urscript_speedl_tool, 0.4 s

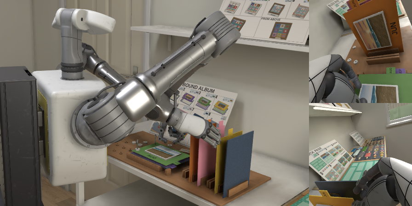R 214 472 1337, 59 64 49, 67 -5 -74, 13, tips 16 36 134, 25 65 135, 6 65 135, -11 66 132. L 82 605 1632, -4 99 -13, -98 -1 20, 10, tips 17 -32 123, 18 -70 124, 7 -46 79, -11 -44 71. Base. Camera 697, 1 26 97, 100 -3 0

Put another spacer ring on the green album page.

speedl(in_tool([0.000, 0.000, 0.000, 0.00, 0.00, 0.00]), a=5) # right
rq_move(224) # right
set_thumb([0.000, 0.000, 0.000]) # right
set_index([0.000, 0.000, 0.000]) # right
set_middle([0.000, 0.000, 0.000]) # right
set_ring([0.000, 0.000, 0.000]) # right
speedl(in_tool([-0.003, -0.231, 0.040, -0.01, -0.15, -0.03]), a=5) # left
rq_move(229) # left
set_thumb([0.000, 0.000, 0.000]) # left
set_index([0.000, 0.000, 0.000]) # left
set_middle([0.000, 0.000, 0.000]) # left
set_ring([0.000, 0.000, 0.000]) # left
set_base([0.000, 0.000, 0.000])
